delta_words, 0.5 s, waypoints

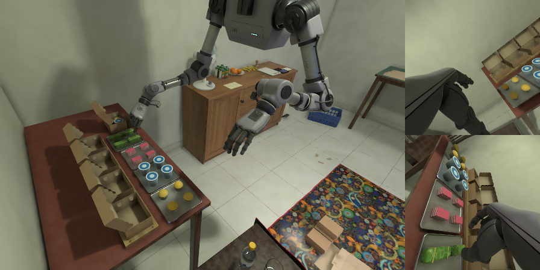R -350 663 951, -51 85 -12, 9 -8 -99, 27, tips 15 17 125, 23 74 126, 5 43 74, -11 40 66, -27 38 60. L 150 448 563, -13 99 -11, 77 17 61, 96, tips 15 12 123, 26 -105 124, 5 -106 125, -16 -106 122, -40 -102 103. Base. Camera 1583, 3 59 81, 100 -5 0

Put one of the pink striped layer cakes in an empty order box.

R right 53 down 62 near 46 tipaway 9 ccw 20 tipleft 8 close 2t500502500i500500500m500500501r500499500l500499500 L right 0 tipaway 0
